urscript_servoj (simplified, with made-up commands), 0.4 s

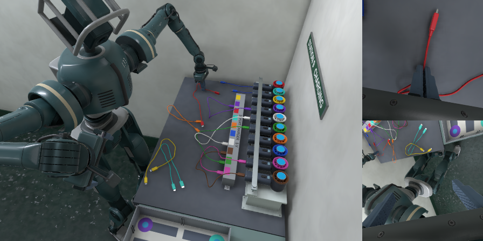R joints -25 118 41 90 -27 105 -166, 355 -313 469, -28 52 -81, 14 -81 -57, 110. L joints 50 105 -109 91 114 -24 -24, 181 626 18, 18 2 -98, 13 -99 0, 2. Torso joints 459. Base. Camera 753 -563 1012, -38 61 -69, 85 52 -1
right: servoj([-0.4424, 2.0538, 0.7171, 1.5757, -0.4762, 1.8307, -2.8961])
right: rq_move(0)
left: servoj([0.8809, 1.8397, -1.9001, 1.5920, 1.9841, -0.4144, -0.4151])
left: rq_move(250)
set_torso([0.459])
set_base([0.000, 0.000, 0.0000])

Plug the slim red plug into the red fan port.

left: servoj([0.8683, 1.8415, -1.9097, 1.6020, 1.9714, -0.3923, -0.4028])
left: rq_move(201)
